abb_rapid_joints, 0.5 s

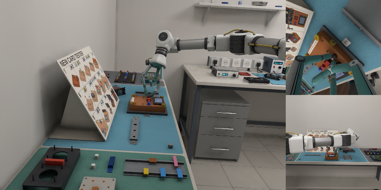R joints 96 65 -101 55 -54 80 -36, 639 -439 55, 14 48 -87, -91 -28 -30, 32, tips 0 -13 199, -36 -21 140, -12 7 200. Torso joints 291. Base. Camera 486 633 398, 16 -94 -31, -98 -19 6
MoveAbsJ [95.7,64.6,-100.7,55.3,-54.0,79.7,-35.6], vmax, fine, tool0;
g_MoveTo 32.4;
Set_thumb [0.0,-13.1,199.3];
Set_index [-35.8,-20.5,139.7];
Set_middle [-11.6,6.6,199.7];
Set_torso [291.2];
Set_base [0.0,0.0,0.0];

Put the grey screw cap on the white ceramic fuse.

MoveAbsJ [97.8,64.8,-100.1,54.5,-54.9,82.5,-35.0], vmax, fine, tool0;
g_MoveTo 32.2;
Set_index [-35.7,-20.4,139.6];
Set_middle [-11.9,7.1,199.4];
Set_base [0.1,-0.2,0.0];
